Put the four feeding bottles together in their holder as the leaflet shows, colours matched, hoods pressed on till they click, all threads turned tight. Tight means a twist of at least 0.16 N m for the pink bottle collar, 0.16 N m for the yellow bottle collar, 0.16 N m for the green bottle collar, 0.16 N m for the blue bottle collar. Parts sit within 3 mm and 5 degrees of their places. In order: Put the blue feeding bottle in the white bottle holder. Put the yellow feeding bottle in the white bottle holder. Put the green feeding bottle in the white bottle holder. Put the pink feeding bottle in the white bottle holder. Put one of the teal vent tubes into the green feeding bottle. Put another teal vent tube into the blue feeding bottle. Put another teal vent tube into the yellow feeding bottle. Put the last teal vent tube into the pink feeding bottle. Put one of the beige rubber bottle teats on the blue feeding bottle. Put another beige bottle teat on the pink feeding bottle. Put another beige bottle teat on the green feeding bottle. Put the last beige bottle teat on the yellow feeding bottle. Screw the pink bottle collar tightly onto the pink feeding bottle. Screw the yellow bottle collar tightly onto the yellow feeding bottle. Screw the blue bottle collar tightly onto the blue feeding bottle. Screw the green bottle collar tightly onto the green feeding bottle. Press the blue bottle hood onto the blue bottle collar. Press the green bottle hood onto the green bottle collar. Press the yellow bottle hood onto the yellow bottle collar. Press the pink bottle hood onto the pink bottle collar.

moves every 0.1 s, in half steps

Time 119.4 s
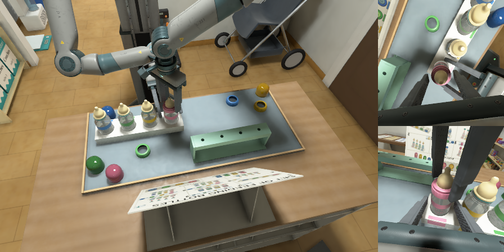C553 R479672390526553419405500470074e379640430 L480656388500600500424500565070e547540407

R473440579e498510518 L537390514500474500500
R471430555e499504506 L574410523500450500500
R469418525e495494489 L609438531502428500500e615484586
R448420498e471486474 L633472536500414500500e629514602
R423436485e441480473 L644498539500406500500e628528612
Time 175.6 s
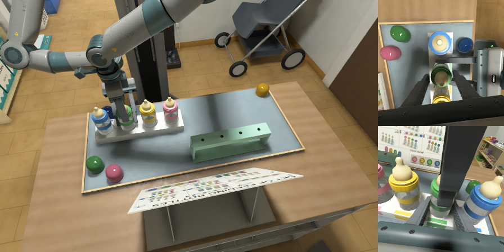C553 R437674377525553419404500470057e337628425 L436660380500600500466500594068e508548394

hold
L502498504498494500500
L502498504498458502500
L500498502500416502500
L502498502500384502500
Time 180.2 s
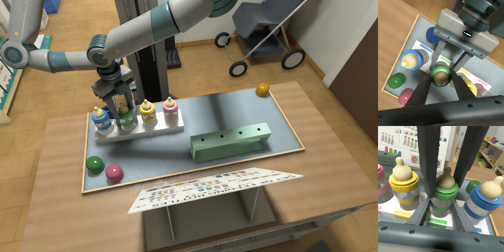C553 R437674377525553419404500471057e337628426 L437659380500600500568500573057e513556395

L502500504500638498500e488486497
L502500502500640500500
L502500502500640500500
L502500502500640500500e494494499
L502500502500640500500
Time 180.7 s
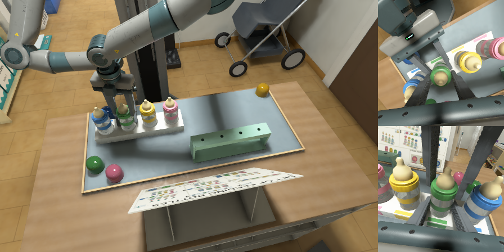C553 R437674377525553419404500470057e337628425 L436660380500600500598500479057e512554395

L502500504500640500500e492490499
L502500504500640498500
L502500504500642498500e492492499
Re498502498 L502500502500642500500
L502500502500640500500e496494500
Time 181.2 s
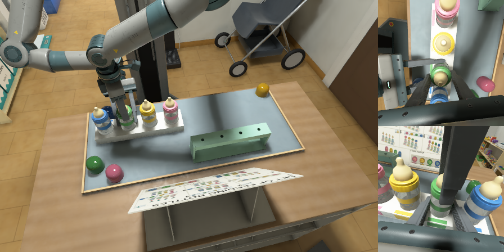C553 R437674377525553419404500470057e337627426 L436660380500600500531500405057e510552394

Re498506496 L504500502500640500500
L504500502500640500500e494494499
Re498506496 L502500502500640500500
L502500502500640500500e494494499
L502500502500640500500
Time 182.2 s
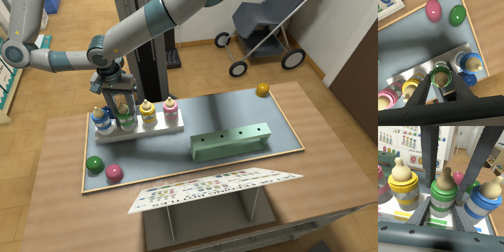C553 R437674377524553419404500472058e338627426 L436660380500600500401500517056e509550394

L504500502498636500500
L504500502500598500500e498496500
L504500502
L504500502500520498500
hold
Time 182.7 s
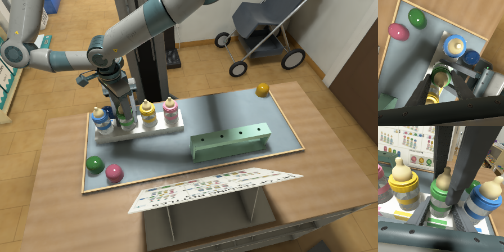C553 R437674377524553419404500471057e338627426 L436660380500600500430500572056e508548394

hold
R502498502500498500517 L504500502500502500514
hold
hold
hold
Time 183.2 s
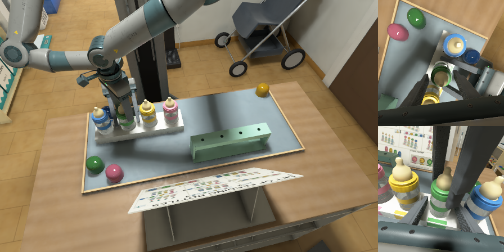C553 R437674377525553419404500470074e337627426 L437660380500600500431500573070e508549394

hold
hold
R493482525 L502468502
R486466551 L504436502500498500500
R479452574e479504522 L519408508498492500500
R475450580502500500500e482504520 L542404521500482500500
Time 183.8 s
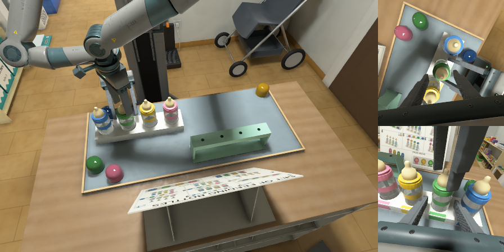C553 R435669385525553419405500470074e335627428 L438650381500600500429500571070e510543394

R472462563514500504500e481492504 L579414533500466500500e580428520
R469480541529502509503e481482490 L610432543500452500500e605436531
R461496522547502516500e481470476 L621456547502446500500e613452535
R452502514562500521500 L619474546502448500500
R444502516570500522500 L611486545502450500500
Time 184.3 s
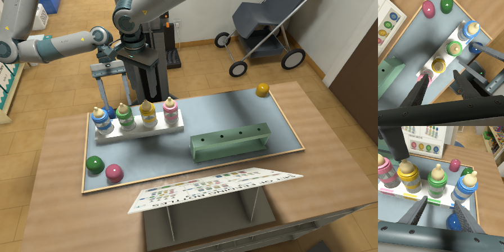C553 R427666393519576438404500471077e330623427 L460639389499600499410500543070e531530401

R439500519576500523500 L609492545500452498500
R437500523578500523500 L609498547502452498500
R439496525578500523500e491434439 L617502548502448498500e604496559
R439494525576500523500 L629506551500444500500
R452498518562500519500 L638510557500438500500e628516590
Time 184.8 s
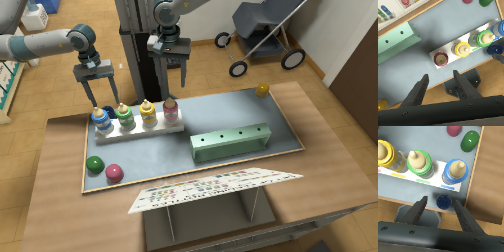C553 R413666397504599487405500470077e327610415 L485639398500600499400500506070e554528412

R470512513541500513500 L644512559500436500506e640544609
R487518509 L646516559502436498500e637548621
R495516505508500503500 L646520559502436498500e635562639
L644522559500436498500e616556645
L642524559500436498500
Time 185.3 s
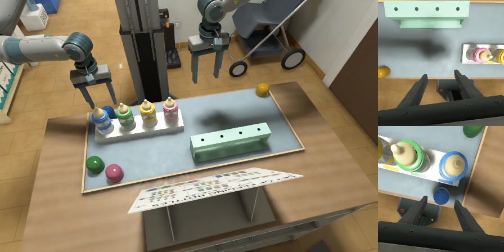C553 R411669398500600500405500470077e327608413 L516643411499600500409499459076e584539440

L642528557500436498500e590548660
L642530557500436498500e576546662
L642532557500436498500
L642532557500438498500
L640536557500438498500
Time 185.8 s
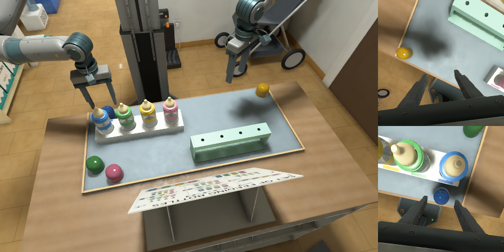C553 R411669398500600500405500470077e327608413 L547650422499600500437500422076e600547475

L638538557500438498500
L636542556500438498500
L636546556500438500500
L627550551500442498500
L613552546500450498500
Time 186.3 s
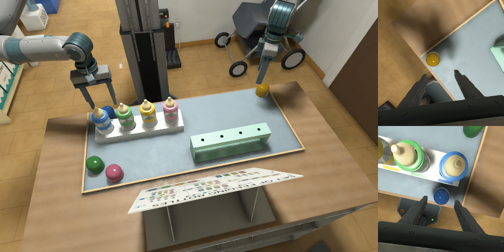C553 R411669398500600500405500470077e327608413 L576660434499600500478500402076e603550502

L581554534498464498500
L548552520498478498500
L517540510
L504522502
R498498502
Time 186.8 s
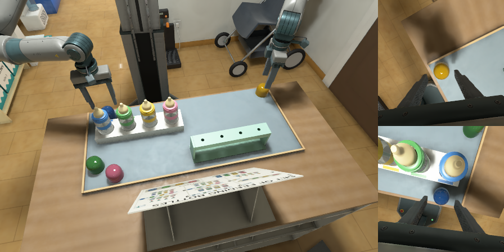C553 R411669398500600500405500470077e327608413 L585669437500600500491500400076e603552504

hold
hold
hold
hold
L496498502
R494500501 L494496499
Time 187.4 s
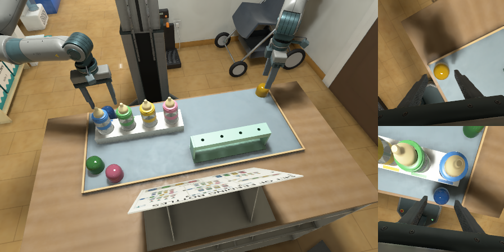C553 R411669398500600500405500470077e327608413 L585669437500600500491500400076e603552504

hold
hold
L496498502
hold
hold
R500522498
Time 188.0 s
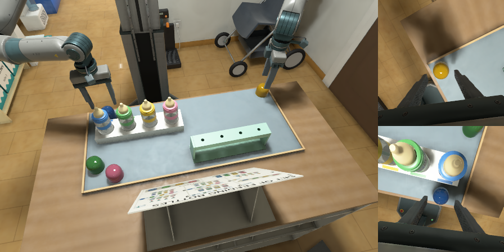C553 R410669398500600500405500470077e327608413 L584669437500600500491500400076e603552504

R500548496
R500572498
R498578498
R498570502
R498554502
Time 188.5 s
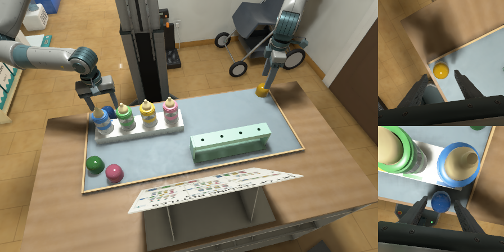C553 R411682397500600501405500470077e328613416 L584669437500600500491500400076e603552504

R498532502
hold
hold
R498498502498500500460
R498498502498500500460
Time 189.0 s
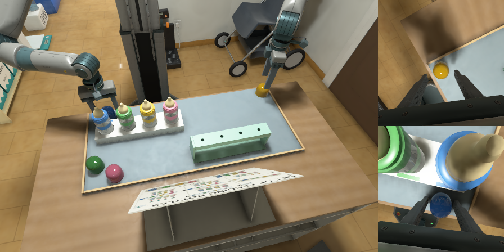C553 R411686397500600500405500470057e328614418 L584669437500600500491500400076e603552504

R498498502500500500460
R498500502500500500490
R498500502500500500490
R498500502500500500490
R498500502500500500490
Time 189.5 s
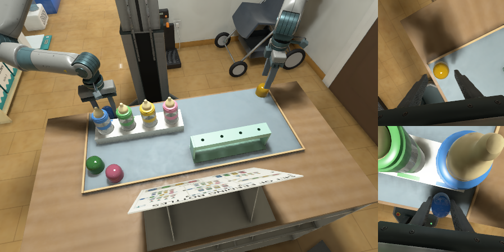C553 R411686397500600500405500470049e328614418 L584669437500600500491500400076e603552504

hold
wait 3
R498468502
R498432502
R498386500
R498362498e497448455
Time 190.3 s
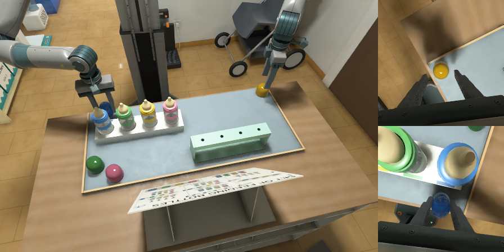C553 R410677397500600499404500470049e327612415 L584669437500600500491500400076e603552504

R501346492498500498500e502436446
R502344480496502498500e502410430
R507350457490502497500e501384420
R510366433486504496500e505380424
R514400411481506494500
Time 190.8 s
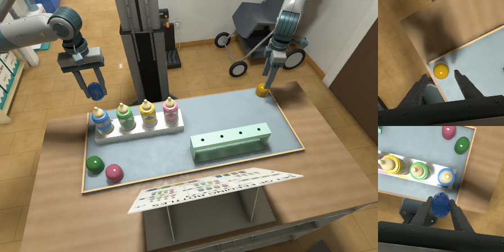C553 R412646391502600494404500471049e327592402 L584669437500600500491500400076e603552504

R517438403479506493500
R513482423483504494500
R506510452488502497500 L498496502
R500520482
hold
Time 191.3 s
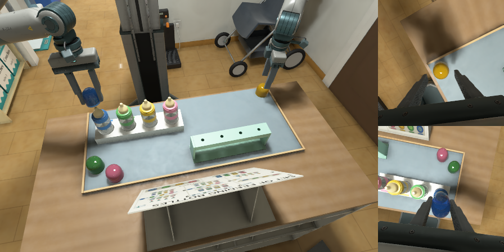C553 R414641376504599484403500474049e328587398 L584669437500600500491500400076e603552504

hold
hold
R500520500
R500540500
R500558500
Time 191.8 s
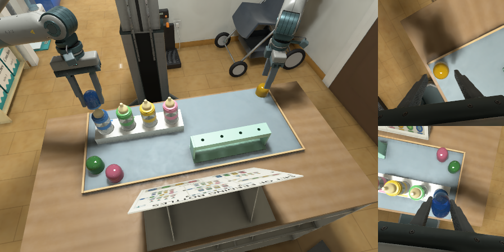C553 R415644376504599484403500474049e328589399 L584669437500600500491500400076e603552504

R498560502
R498550502
R498534502498500500490
R500516498498500500490
R501504494498500500490
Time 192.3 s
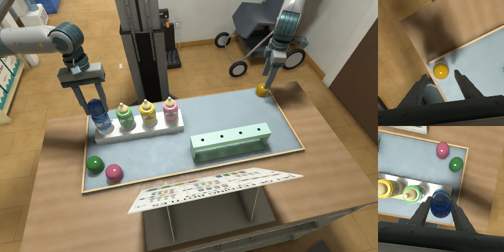C553 R415654376504598483403500474054e328594402 L584669437500600500491500400076e603552504

R501500490500500500490
R501498490502500500490
R501500492510500501500
R500502496518500504500
R498504500523500507500
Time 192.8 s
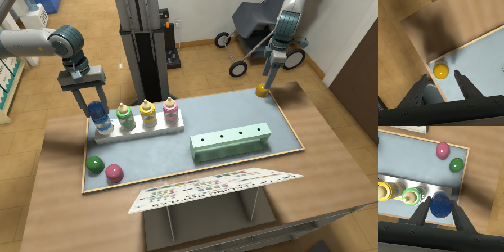C553 R415654374503599488403500474056e330593400 L584669437500600500491500400076e603552504

R498504502525500507500
R497504506520500504500
R495502507
R495500507
hold
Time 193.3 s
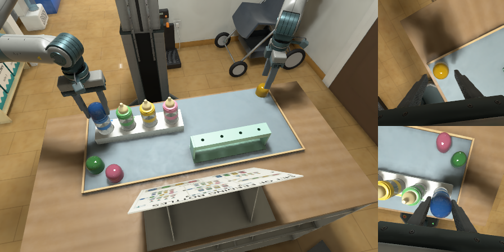C553 R415655374500600500403500474056e333593398 L584669437500600500491500400076e603552504

hold
hold
hold
R498506502
R498514502
R498522504
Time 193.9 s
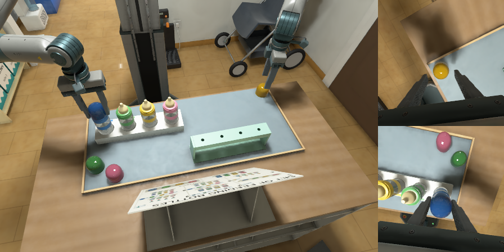C553 R415656375500600500403500474056e333593399 L584669437500600500491500400076e603552504

R498528504
R498528504500500500500
R498524502
R498510502e500498498
R496494502
